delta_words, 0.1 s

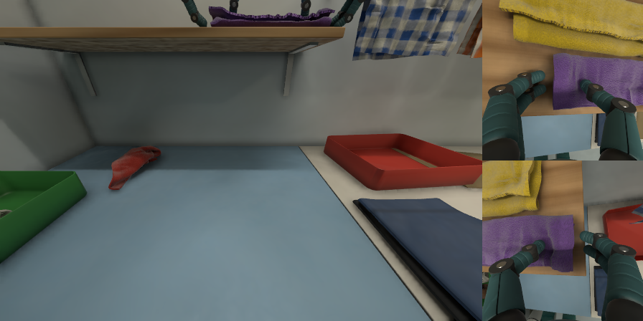R 178 -109 469, -15 89 42, 99 17 0, 55, tips 0 -36 146, 12 33 147, -12 40 146. L -54 -111 471, 16 89 42, 98 -18 0, 52, tips 0 35 145, 12 -34 147, -12 -33 147. Base. Head 0 29. Camera 289, 0 48 88, 100 0 0

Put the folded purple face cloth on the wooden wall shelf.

R right 3 tipright 2 open 1t500500500i500500500m500499501 L left 2 tipleft 1 open 1t500500500i500500500m500500500 B500500500 E500500
